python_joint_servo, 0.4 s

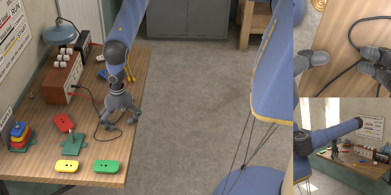R joints 98 1 -112 96 -67 7 154, 667 188 3, -1 0 -100, 86 51 -1, 51, tips 0 -34 159, 15 40 159, -15 39 159. Torso joints 627. Base. Camera 232 1197 1057, 23 -73 -64, -96 -27 -4
arm.servo_j([1.719, 0.016, -1.956, 1.669, -1.175, 0.115, 2.688])
arm.gripper.move(0.051)
arm.move_thumb(0.000, -0.034, 0.159)
arm.move_index(0.015, 0.040, 0.159)
arm.move_middle(-0.015, 0.039, 0.159)
torso.move(0.627)
base.move(0.000, 0.000, 0.000)

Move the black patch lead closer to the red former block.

arm.servo_j([1.718, 0.015, -1.957, 1.664, -1.175, 0.117, 2.684])
arm.gripper.move(0.043)
arm.move_thumb(0.000, -0.033, 0.159)
arm.move_index(0.015, 0.032, 0.160)
arm.move_middle(-0.015, 0.032, 0.160)
